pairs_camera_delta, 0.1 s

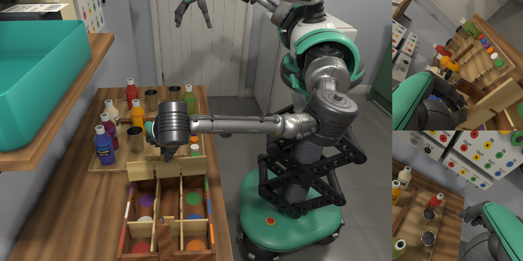R -9 -391 1007, 1 81 58, -99 -9 14, 96, tips 15 -12 123, 21 106 124, 4 106 125, -13 107 122, -28 104 102. L -70 60 659, -17 73 67, 14 68 -72, 0, tips 15 -41 124, 24 -54 126, 6 -54 125, -10 -42 56, -22 -42 51. Base. Camera 641, 0 -81 -58

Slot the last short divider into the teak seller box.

R: position x=+0 y=+0 z=+0 | L: position x=-2 y=+34 z=+12 rotation rx=-0.4 ry=+3.9 rz=+2.9 thumb thumb_x=+8 thumb_y=-47 thumb_z=-33 index index_x=-7 index_y=+26 index_z=-14 middle middle_x=-2 middle_y=+22 middle_z=-15 ring ring_x=+0 ring_y=+0 ring_z=+1 little little_x=+0 little_y=+0 little_z=+0 | base forward=+0 left=+0 turn_left=+0.0
